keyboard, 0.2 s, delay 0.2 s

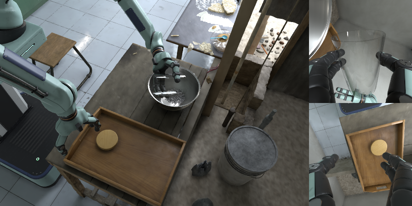R -258 880 428, 0 100 0, 65 0 76, 125, tips 0 -75 176, 15 72 178, -15 73 178. L 95 851 664, 25 6 -97, 43 -90 6, 88, tips 0 56 176, 15 -54 178, -15 -55 178. Camera 1096, 3 83 56, 100 -3 0

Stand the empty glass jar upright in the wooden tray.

L> a8 f1 s26 i5 e2 l14 x15
